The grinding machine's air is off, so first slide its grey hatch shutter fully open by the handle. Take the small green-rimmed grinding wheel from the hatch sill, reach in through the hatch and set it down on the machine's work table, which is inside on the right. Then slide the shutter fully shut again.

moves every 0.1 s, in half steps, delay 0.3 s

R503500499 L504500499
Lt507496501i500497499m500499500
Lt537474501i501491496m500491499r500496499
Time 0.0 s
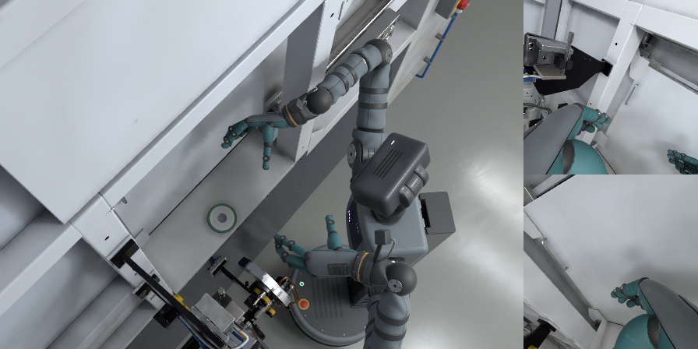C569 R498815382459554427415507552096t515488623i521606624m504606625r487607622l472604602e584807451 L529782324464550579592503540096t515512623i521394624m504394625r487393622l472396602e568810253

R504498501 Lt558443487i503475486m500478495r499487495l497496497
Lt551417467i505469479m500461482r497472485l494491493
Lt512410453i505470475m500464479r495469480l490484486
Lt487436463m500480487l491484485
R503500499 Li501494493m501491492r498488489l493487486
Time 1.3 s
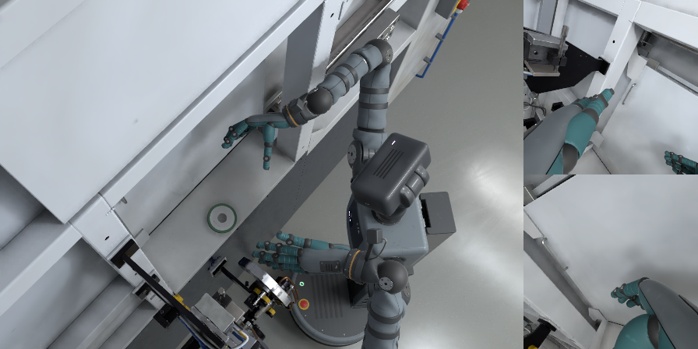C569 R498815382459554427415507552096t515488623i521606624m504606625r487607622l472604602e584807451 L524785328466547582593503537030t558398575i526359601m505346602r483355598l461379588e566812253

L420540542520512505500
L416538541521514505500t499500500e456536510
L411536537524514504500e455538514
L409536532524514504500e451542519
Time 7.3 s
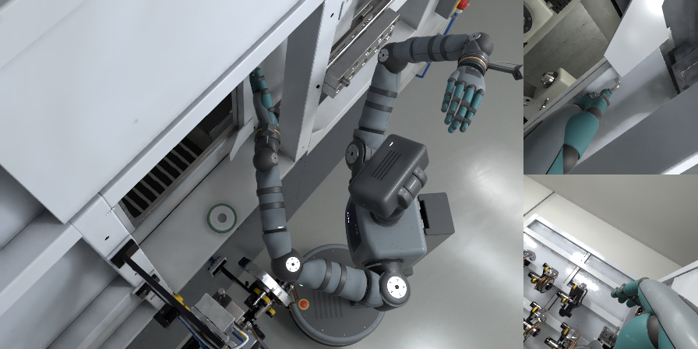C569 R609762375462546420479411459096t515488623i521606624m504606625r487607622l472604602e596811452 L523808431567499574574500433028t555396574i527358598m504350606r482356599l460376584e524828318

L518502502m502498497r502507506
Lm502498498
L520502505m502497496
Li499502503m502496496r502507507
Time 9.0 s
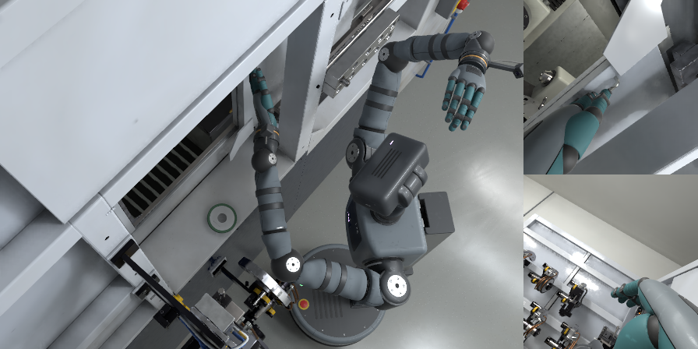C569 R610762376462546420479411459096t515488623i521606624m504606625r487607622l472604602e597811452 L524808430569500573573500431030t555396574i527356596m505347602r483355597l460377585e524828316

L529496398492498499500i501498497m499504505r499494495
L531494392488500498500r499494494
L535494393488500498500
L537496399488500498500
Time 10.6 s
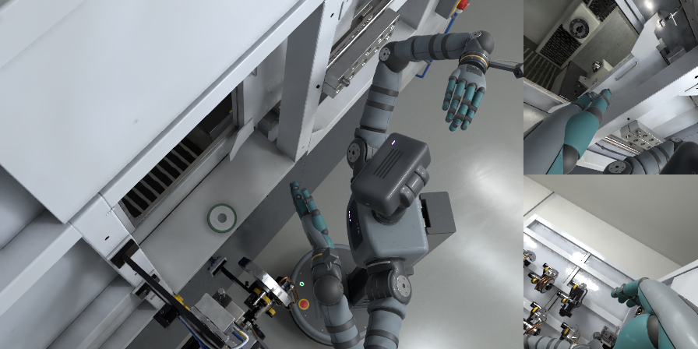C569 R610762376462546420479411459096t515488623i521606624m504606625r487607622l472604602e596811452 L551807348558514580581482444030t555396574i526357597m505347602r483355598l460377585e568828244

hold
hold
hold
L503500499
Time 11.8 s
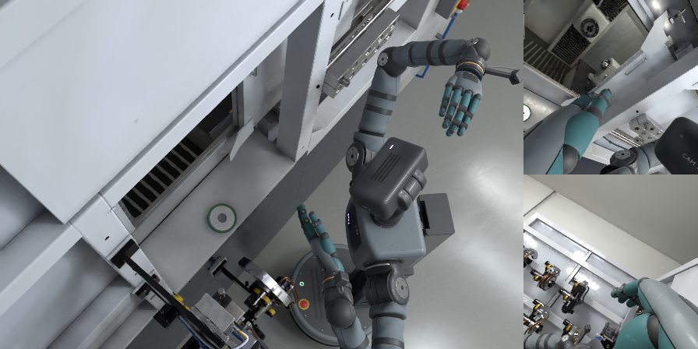C569 R610770376462546420479411459096t515488623i521606624m504606625r487607622l472604602e596817452 L555815339556515581582480447030t555396574i526357597m505347602r483355598l460377585e578840240

R500540500e501540498 L500540500e500540500
R501542498e500542500 L500542500e500542500
R501542498e500540500 L503542499e500542500
R502540501e500538500 L503540499e500540500
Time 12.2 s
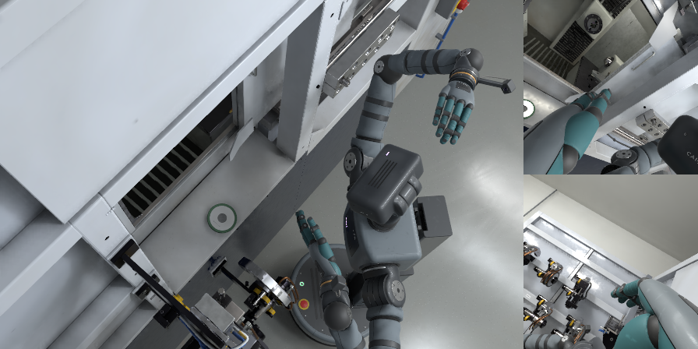C569 R610780376462546420479411459096t515488623i521606624m504606625r487607622l472604602e596827453 L555825339556515581582480447030t555396574i526357597m505347602r483355598l460377585e579850240

R502538501e500538500 L500538500e500538500
R502538501e501538498 L500538500e498538499
R500538500e501540498 L500538500e498540499
R500536500e501538496 L502536501e497538501
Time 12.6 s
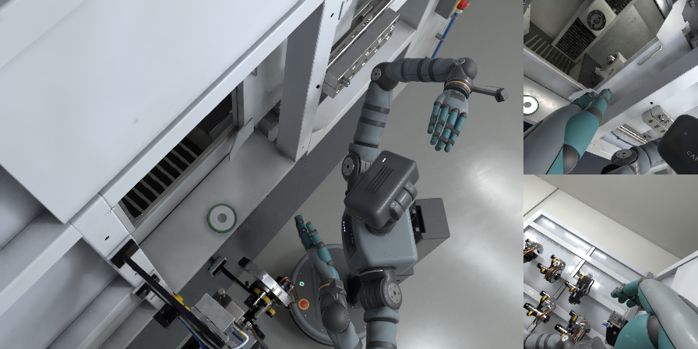C569 R610789376462546420479411459096t515488623i521606624m504606625r487607622l472604602e596836453 L555834339556515581582480447030t555396574i526357597m505347602r483355598l460377585e579860240

R500528500e503532492 L502528501e495534502
R502516501e502518494 L500514500
L500504500
hold
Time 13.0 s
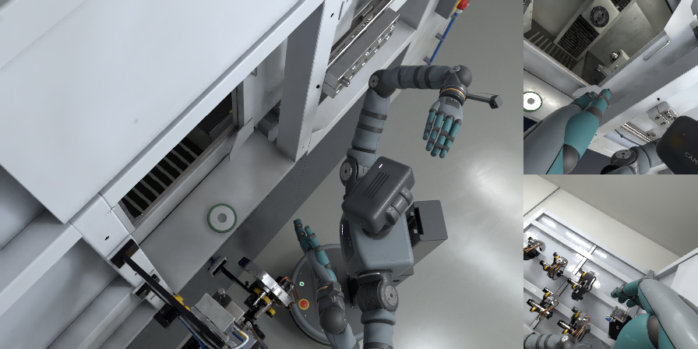C569 R610797376462546420479411459096t515488623i521606624m504606625r487607622l472604602e596845452 L555843339556515581582480447030t555396574i526357597m505347602r482355598l460377585e578868240

hold
hold
R521540513509500510500
R539580528518498521500
R543596536519498525500
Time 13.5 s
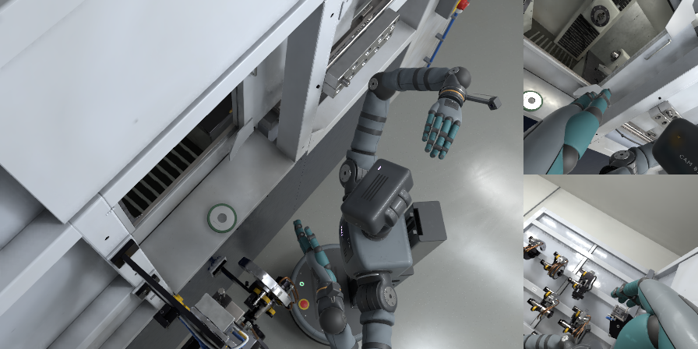C569 R610798376462546420479411459096t515488623i521606624m504606625r487607622l472604602e596847452 L555844339556515581582480447030t555396574i526357597m505347602r483355598l460377585e578871240

R538598536514502526500
R531598534512508525500
R522598533510510527500
R496592537507510528500
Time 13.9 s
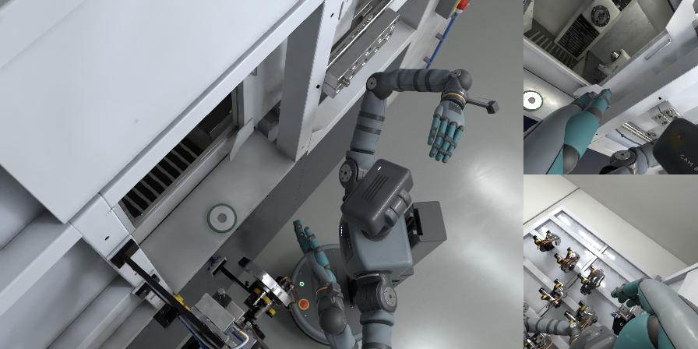C569 R616812381457549424490414450096t515488623i521606624m504606625r487607622l472604602e596853456 L555844339556515581582480447030t555396574i526357597m505347602r483355598l460377585e578871240

R465580541506508525500
R433548536509506518500
R408516528511506510500
R396502513510506501500
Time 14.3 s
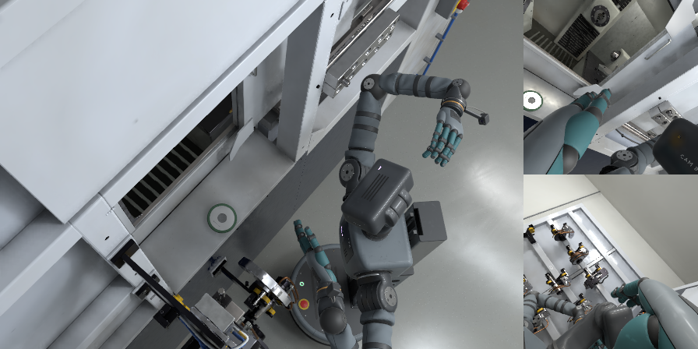C569 R620833389442543431505417444096t515488623i521606624m504606625r487607622l472604602e593866462 L555844339556515581582480447030t555396574i526357597m505347602r483355598l460377585e578871240

R396500502506506496500
R396504496503506491500
R397512492501506485500
R398520490496504482500
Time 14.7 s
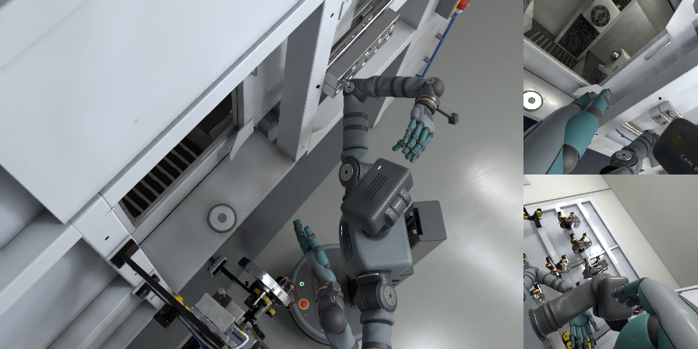C569 R601840396436542436509421439096t515488623i521606624m504606625r487607622l472604602e582878465 L555844340556515581582480447030t555396574i526357597m505347602r483355598l460377585e578871240

R400530489493506478500e479562493
R403540488492508474500e489562490
R410546486491508471500
R420556492491510471500
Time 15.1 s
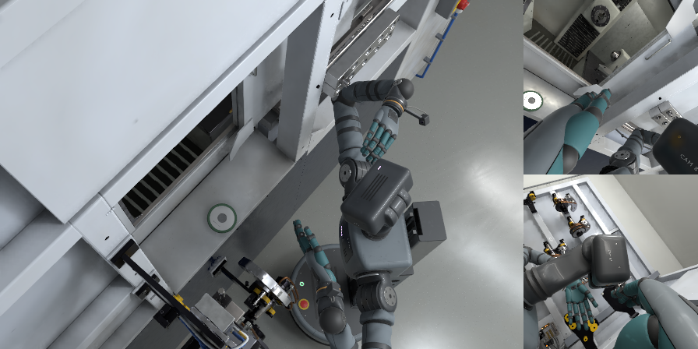C569 R577842395439549438499421439096t515488623i521606624m504606625r487607622l472604602e575889465 L555844339556515581582480447030t555396574i526357597m505347602r483355598l460377585e578871240

R432564502491514470500
R446564515493516466500
R462560525495516466500
R479564535495516466500
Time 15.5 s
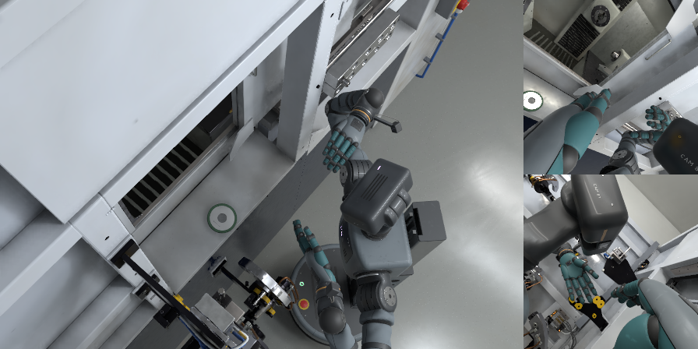C569 R557853392447557438479420444096t515488623i521606624m504606625r487607622l472604602e572904462 L554844339556515581582480447030t555396574i526357597m505347602r483355598l460377585e578871240

R494572542495514466500e514566467
R500584542491510470500e520582448
R500594536489506471500 L503500499
R494602523487500470500e539588418
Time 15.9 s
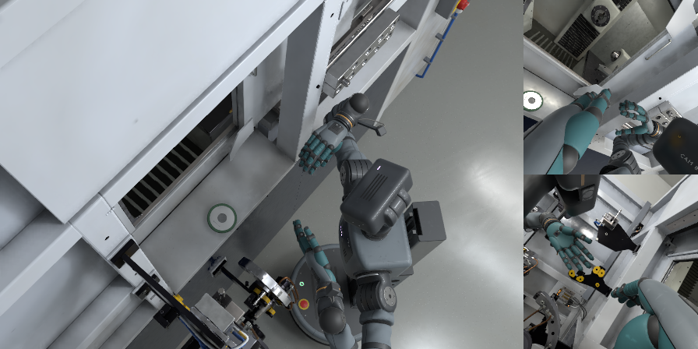C569 R548868398456567440453426452096t515488623i521606624m504606625r487607622l472604602e573917457 L554844339556515581582480447030t555396574i526357597m505347602r483355598l460377585e578871240

R489604509485496469500e572576413
R493604496483496469500e601556410
R498604489485500469500e612534409
R498604482489504471500e611512418
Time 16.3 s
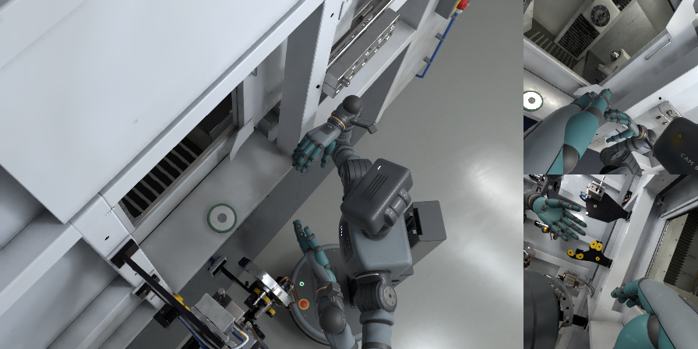C569 R548889405469569435435435461096t515488623i521606624m504606625r487607622l472604602e578936442 L554844339556515581582480447030t555396574i526357597m505347602r483355598l460377585e578871240

R493602478493506472500e601492433
R488600473499506472500e590476453
R488600468505504474500e578466476
R485594463512500479500e561464502
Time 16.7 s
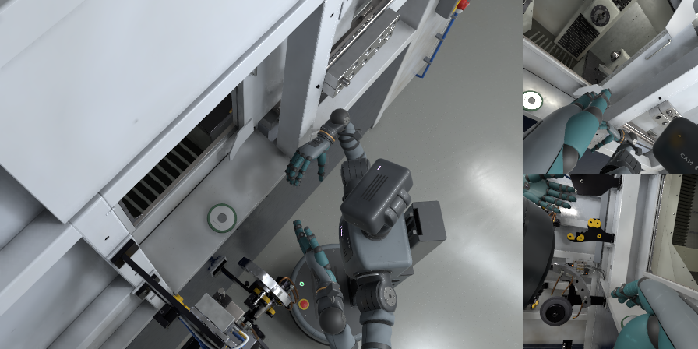C569 R547912403486566426421447468096t515488623i521606624m504606625r487607622l472604602e601945421 L555844339556515581582480447030t555396574i526357597m505347602r483355598l460377585e578871240

R476584458516498484500e538466526
R463572449518496491500e505484534
R446558441520498498500
R427534441520500505500
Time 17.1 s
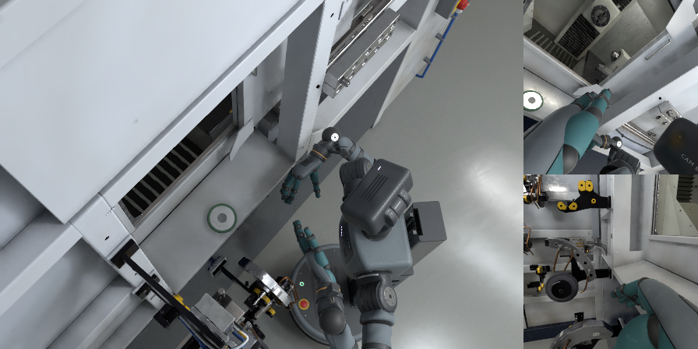C569 R544934395498569427412465469096t515488623i521606624m504606625r487607622l472604602e618939415 L555844339556515581582480447030t555396574i526357597m505347602r483355598l460377585e578871240

R415508445522502510500
R406482461523506512500e388540518
R402460477525510513500e368532520
R404452490527514514500e363518518
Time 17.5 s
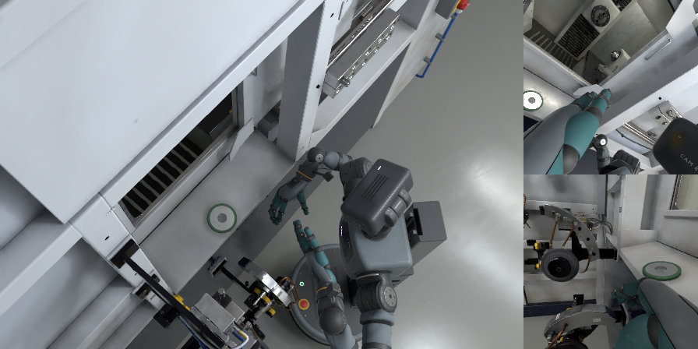C569 R533948383503578437411473462096t515488623i521606624m504606625r487607622l472604602e613940420 L555844339556515581582480447030t555396574i526357597m505347602r483355598l460377585e578871240

R405452499530520512500e365504511
R410462503528524510500
R418474504527526507500
R427480504528526505500
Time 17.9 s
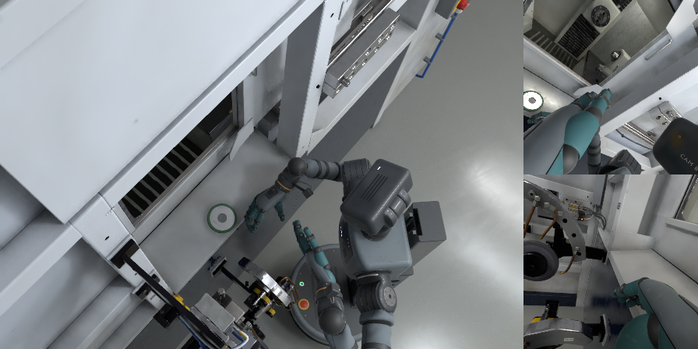C569 R512943378494588453411474462096t515488623i521606624m504606625r487607622l472604602e586947425 L554844339556515581582480447030t555396574i526357597m505347602r483355598l460377585e578871240

R435480505528526505500
R442482501526526505500
R451482500525526502500
R461476497526526498500
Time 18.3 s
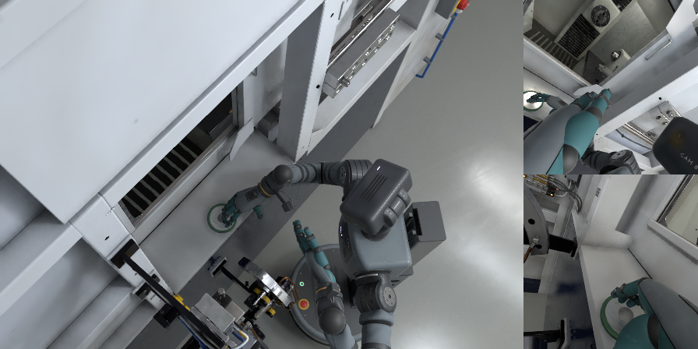C569 R493937379484596475406477473096t515488623i521606624m504606625r487607622l472604602e562944424 L554844339556515581582480447030t555396574i526357597m505347602r483355598l460377585e578871240

R470470494524524498500
R485478495515514501500
hold
R503498503
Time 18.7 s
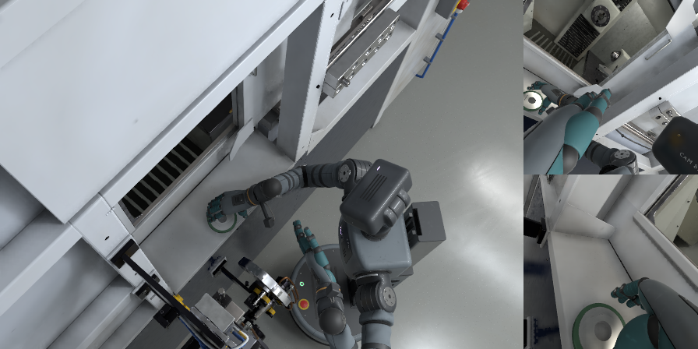C569 R482933380481598499403481488096t515488623i521606624m504606625r487607622l472604602e545939418 L554844339556515581582480447030t555396574i526357597m505347602r483355598l460377585e578871240

R503498503500500500500
R501500503
hold
Rt500497499i500504498m500502499
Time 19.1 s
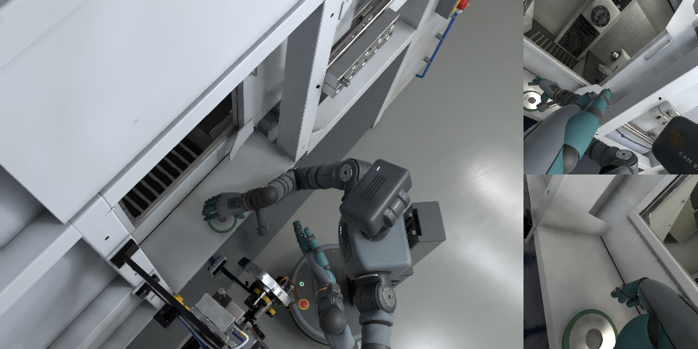C569 R480930379481598506402482493096t515488623i521606624m504606625r487607622l472604602e540936415 L555844339556515581582480447030t555396574i526357597m505347602r483355598l460377585e578871240

Rt500489495i500511494m500508495r500505498l500502499
Rt500482489i500518489m500512492r500513492l499507495
Rt499480486i500522483m500519486r500516489l498515488
Rt500486488i500517486m500514490r500516488l498517485
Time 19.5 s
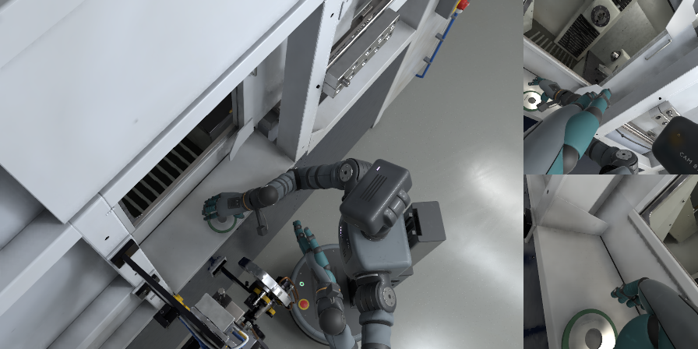C569 R479930380482598507402482493096t515488623i521606624m504607625r487607622l472604602e540936415 L554844339556515581582480447030t555396574i526357597m505347602r483355598l460377585e578871240

Rt502492492m500510492l499512488
Rt500497497i500504496m500506496r500508493
Rl499504495
R501504503t499502502i500497503m500497503r500497503l501497503
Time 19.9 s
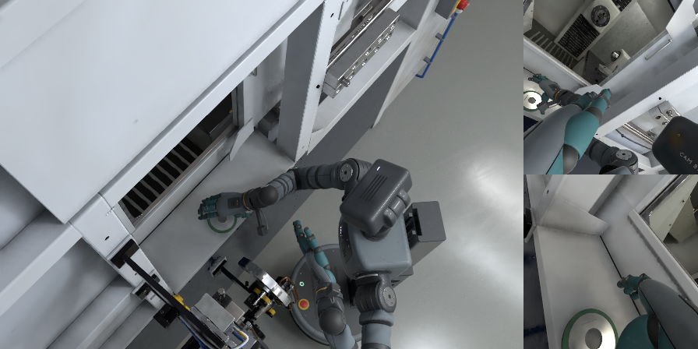C569 R480930380481598506402482493096t514467610i521626611m504625613r487622611l470617592e540936415 L554844339556515581582480447030t555396574i526357597m505347602r483355598l460377585e578871240

R497526508501496498500t500504504i500494505m500494504r500496504l501495505
R494548511503494499500t500505505i500494505m500494505r500495504l501495505
R494552511t500505504i500494505m500495504r500494504l500495505
R495542509t500504503i500494504m500496504r500495504l500495504
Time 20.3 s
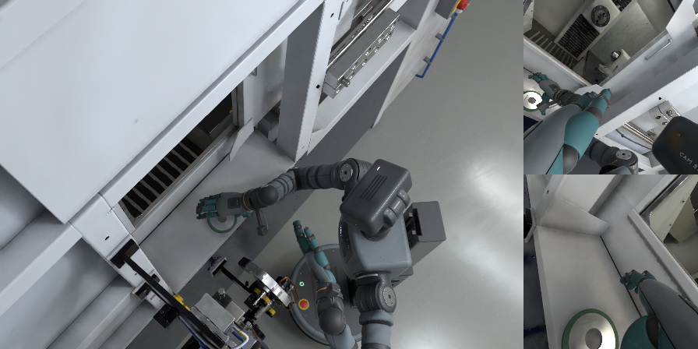C569 R479931380481598506402482493096t515464607i521629608m504630609r487629606l470621588e540936415 L554844339556515581582480447030t555396574i526357597m505347602r483355598l460377585e578871240

R496530505t500503502i500494504m500495504r500496504l500495504
R499518504t500503502i500494504m500495504r500496503l500496503
R501508503t500503502m500494504r500495504l500496503
Rt500504502i500496503m500494503r500494504l500496503
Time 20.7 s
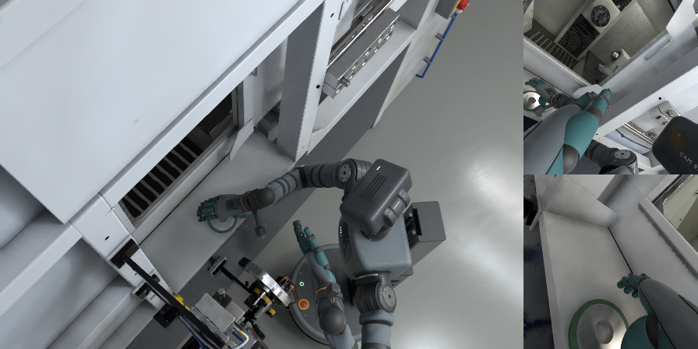C569 R478941382482598507402483490096t515470612i521621614m504622615r487622612l472613596e547939418 L555844339556515581582480447030t555396574i526357597m505347602r483355598l460377585e578871240

Rt500505503i500495503m500494503r500495503l500494504
Rt500505503i500495503m500495503r500494503l500494503
Rt500505503i500495503m500496503r500494503l500496503
Rt500504503i500496503m500496503r500495503
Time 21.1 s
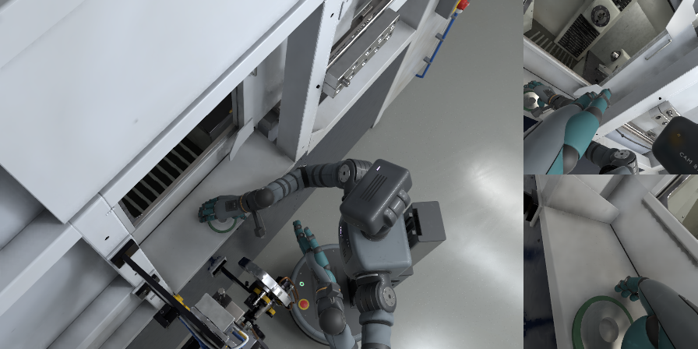C569 R477943382482598507402483490096t515474615i521616618m504615620r488617616l472607600e548940419 L555844339556515581582480447030t555396574i526357597m505347602r483355598l460377585e578871240

Rt500504502i500495503m500495502r500496503l500501500
Rt500506503i500494503m500494502r500496502
Rt500506503i500493502m500494501r500495501
Rm500495501r500494500l500497501
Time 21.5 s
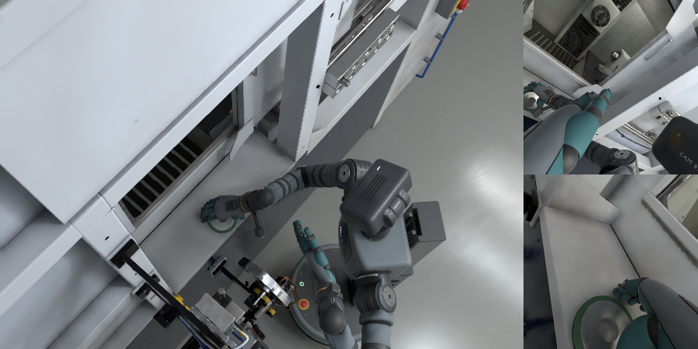C569 R477943382482598507402483490096t515480619i521610622m504610624r488610620l472602604e548940419 L554844339556515581582480447030t555396574i526357597m505347602r483355598l460377585e578871240

R502494501t500504502i500497501m500496500l500497502
R504484499t500505502i500494500m500494500r500496500l500499500
R508468496m500495500r500495500l500503499
R510454495t500504501m500494500r500495500l500502499
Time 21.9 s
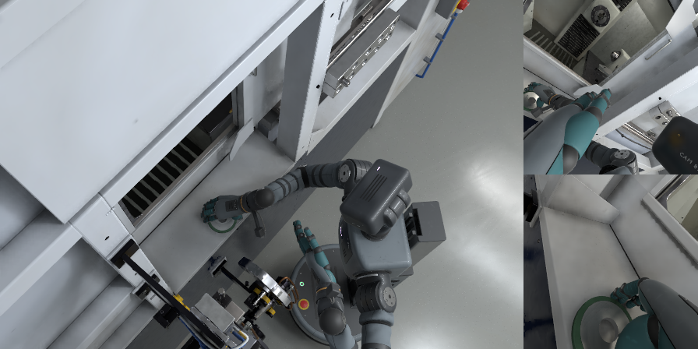C569 R477943382482598507402482490096t515486622i521602625m504605625r488604622l472602604e548940419 L555844339556515581582480447030t555396574i526357597m505347602r483355598l460377585e578871240

R510448495t500503501i500496500m500494500r500495500l500502499
R510450495t500506500i500494500m500495500r500495500
R508468496t500506500m500495500r500495500
Ri500495500m500495500r500495500
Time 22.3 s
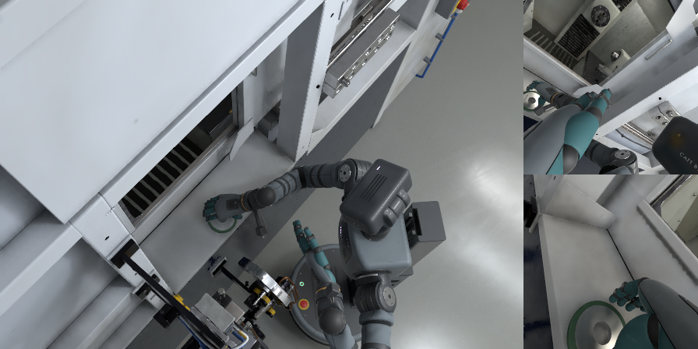C569 R479937381482598507402483490092t515491624i521596625m504599625r488598622l472602603e544938417 L554844339556515581582480447030t555396574i526357597m505347602r483355598l460377585e578871240

R502498501t500504500i500494500m500495500r500495500
Rt500505500m500495500r500495500
Rt500506500i501495500m500495500r500495500
Rt500505500i501495500m500495500r500495500l500504498
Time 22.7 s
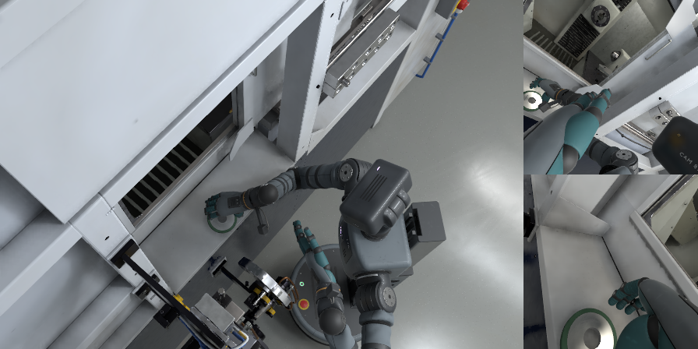C569 R480930380482598507402483490079t515497624i520590625m504592625r488592622l472602603e540935415 L554844339556515581582480447030t555396574i526357597m505347602r483355598l460377585e578871240

R499500502t500505500i500495500m500495500r500495500
Rt500505500i500495500m500495500r500495500
R499500502t500505500i500495500m500495500r500495500
Rt500505500i500495500m500495500r500495500
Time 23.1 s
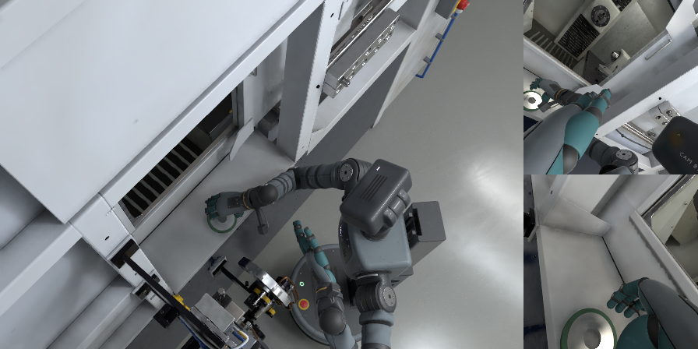C569 R480930380482598507402483490066t515503624i521583625m504586625r488586622l472603603e540935415 L555844339556515581582480447030t555396574i526357597m505347602r483355598l460377585e578871240

Rt500505500i500495500m500495500r500495500
Rt500505500i500495500m500495500r500495500
Rt500504500i500495500m500495500r500495500
Rt500504500i500495500m500495500r500495500
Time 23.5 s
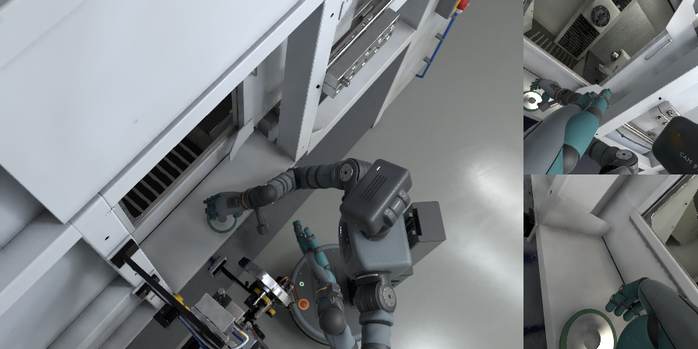C569 R479930380482598507402483490055t515509624i521577625m504580625r488580622l472606601e540935415 L554844339556515581582480447030t555396574i526357597m505347602r483355598l460377585e578871240

Rt500504500i500495500m500495500r500495500
Rt500504500i500495500m500495500r500495500
Rt500504500i500495500m500495500r500495500
Rt500504500i500495500m500495500r500495500
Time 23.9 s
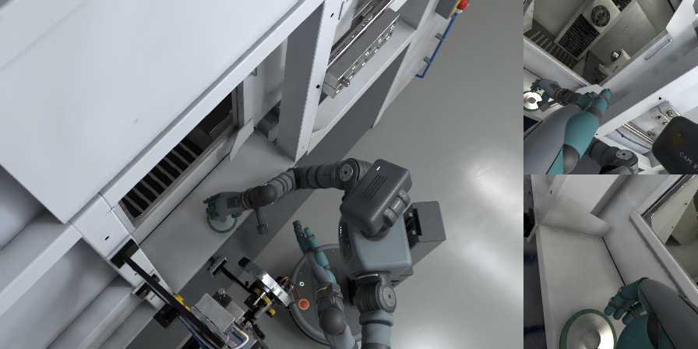C569 R479930380482598507402483490044t515514624i521571625m504574625r488573622l472606601e540935415 L555844339556515581582480447030t555396574i526357597m505347602r483355598l460377585e578871240

Rt500504500i500495500m500495500r500495500
Rt500504500i500495500m500495500r500495500
Rt500504500i500495500m500495500r500495500
Rt500504500i500495500m500495500r500495500
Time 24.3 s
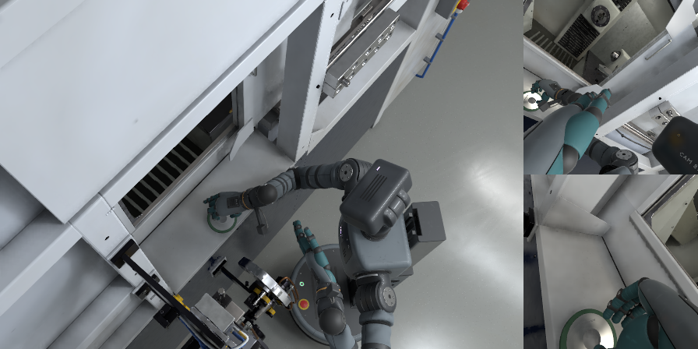C569 R479930380482598507402483490033t515519624i521565625m504568625r488567622l472606601e540935415 L554844339556515581582480447030t555396574i526357597m505347602r483355598l460377585e578871240

Rt500504500i500495500m500495500r500495500
Rt500504500i500495500m500495500r500495500
Rt500504500i500495500m500495500r500495500
Rt500504500i500495500m500495500r500495500
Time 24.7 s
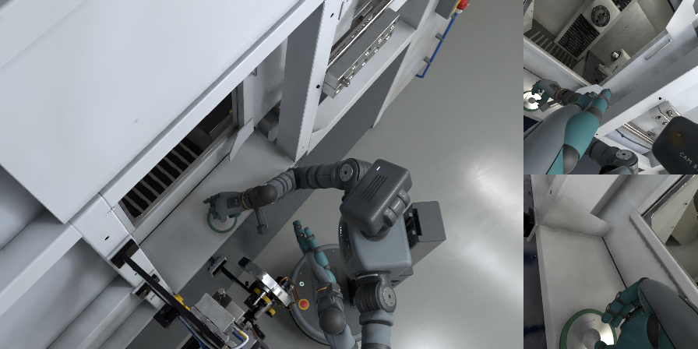C569 R479930380482598507402483490022t515523624i521559625m504562625r488561622l472606601e540935415 L554844339556515581582480447030t555396574i526357597m505347602r483355598l460377585e578871240

Rt500504500i500496500m500495500r500495500
Rt500504500m500495500r500496500
Rt500504500
Rt500504500
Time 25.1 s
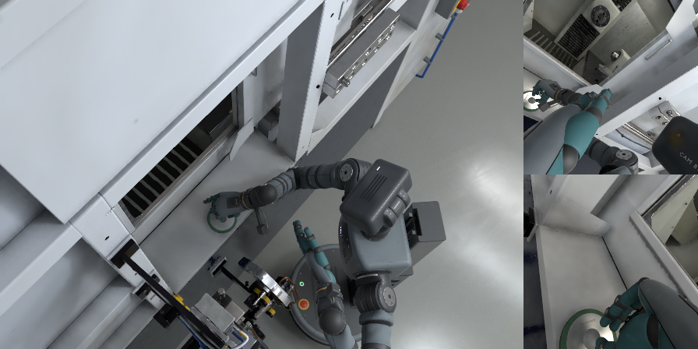C569 R479930380482598507402483490012t515528624i521553626m504556625r488555622l472606601e540935415 L554844339556515581582480447030t555396574i526357597m505347602r483355598l460377585e578871240

Rt500504500
Rt500499500i500506499m500508500r500509500l500464509
Rt499493500i500516500m500513500r500514500l502466508
Rt499487500i500520500m500519501r500520501l500480505
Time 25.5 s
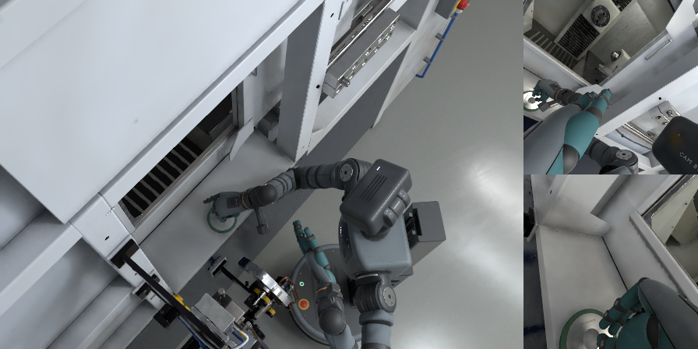C569 R479930380482598507402483490003t515532624i521551626m504551625r488551622l472606601e540935415 L554844339556515581582480447030t555396574i526357597m505347602r483355598l460377585e578871240

Rt500483500i500522501m500518500r500519500l501502499
Rt500482500i500520500m500517500r500519500l501509500
Rt500481500i500519500m500518500r500514500l501510500
Rt500482500i500519500m500521500r500517500l501512498
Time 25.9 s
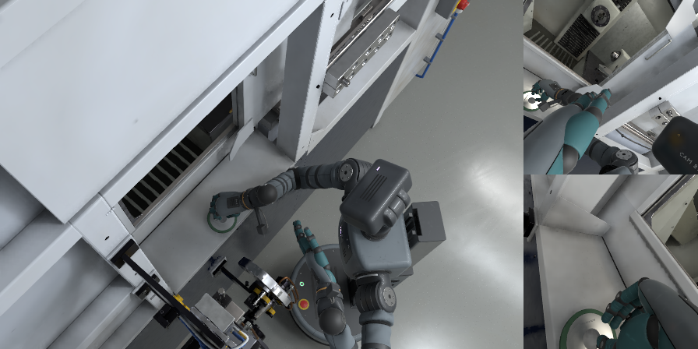C569 R479930380482598507402483490020t515528625i521564625m504563625r488564622l472575610e540935415 L554844339556515581582480447030t555396574i526357597m505347602r483355598l460377585e578871240

Rt501485500i500518500m500517501r500514500l500513496
Rt501486499i500518498m500518500r500520499l499516493
Rt500482495i500517495m500515498r500521496l499516492
Rt500482494i500514494m500521492r500521493l499516490
